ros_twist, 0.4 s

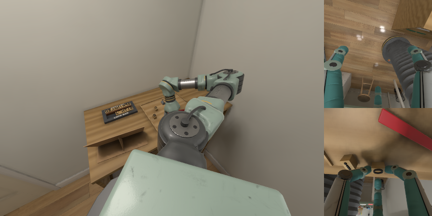R 86 -518 886, -29 22 -93, -89 -41 18, 33, tips 0 -25 147, 22 13 147, -19 11 146. L 423 160 1088, 0 0 -100, 0 -100 0, 142, tips 0 82 147, 71 -41 147, -71 -41 147. Base. Head -74 43. Camera 46 -81 1411, 20 -70 -68, -96 -27 0

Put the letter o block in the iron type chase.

right_twist: {linear: {x: 0.000, y: 0.000, z: 0.028}, angular: {x: 0.00, y: 0.00, z: 0.00}}
right_gripper: {position: 0.016}
right_thumb: {thumb_x: 0.000, thumb_y: 0.008, thumb_z: -0.003}
right_index: {index_x: -0.007, index_y: -0.003, index_z: -0.002}
right_middle: {middle_x: 0.001, middle_y: 0.001, middle_z: -0.002}
left_twist: {linear: {x: 0.000, y: 0.000, z: 0.000}, angular: {x: 0.00, y: 0.00, z: 0.00}}
left_gripper: {position: 0.142}
left_thumb: {thumb_x: 0.000, thumb_y: 0.000, thumb_z: 0.000}
left_index: {index_x: 0.000, index_y: 0.000, index_z: 0.000}
left_middle: {middle_x: 0.000, middle_y: 0.000, middle_z: 0.000}
cmd_vel: {linear: {x: 0.000, y: 0.000}, angular: {z: 0.000}}
head: {pan: 0.00, tilt: 0.00}
